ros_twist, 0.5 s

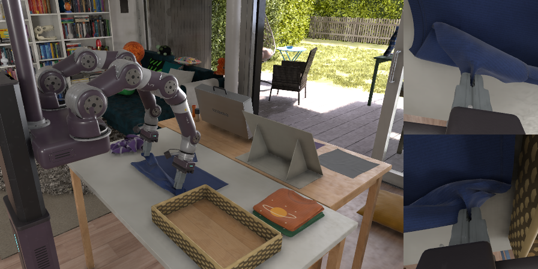R 411 -173 860, -34 -1 -94, 1 -100 1, 4. L 432 132 896, -23 3 -97, 0 -100 -3, 4. Base. Camera -280 -1199 1602, 58 72 -38, 78 -63 0

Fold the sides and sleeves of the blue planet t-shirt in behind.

right_twist: {linear: {x: 0.032, y: 0.002, z: -0.032}, angular: {x: 0.00, y: 0.14, z: 0.00}}
right_gripper: {position: 0.004}
left_twist: {linear: {x: 0.061, y: 0.002, z: -0.080}, angular: {x: 0.02, y: 0.09, z: 0.00}}
left_gripper: {position: 0.000}
cmd_vel: {linear: {x: 0.000, y: 0.000}, angular: {z: 0.000}}
